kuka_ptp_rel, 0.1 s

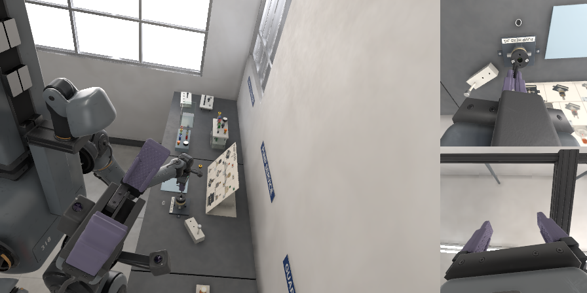R joints 63 0 1 126 -1 -32 -1, 411 -249 1189, 38 0 92, 3 100 -2, 94. L joints 10 14 56 70 10 -87 108, 299 657 189, 0 0 -100, 8 100 0, 4. Torso joints 740. Base. Camera 487 -424 1398, -2 79 -62, 97 16 17

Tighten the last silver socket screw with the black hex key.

R: PTP_REL {A1 0.11, A2 0.00, A3 0.00, A4 -0.06, A5 0.01, A6 -0.07, A7 0.00}
L: PTP_REL {A1 0.31, A2 0.02, A3 -0.62, A4 -0.32, A5 3.43, A6 0.09, A7 8.16}
L: GRIP(0.0)
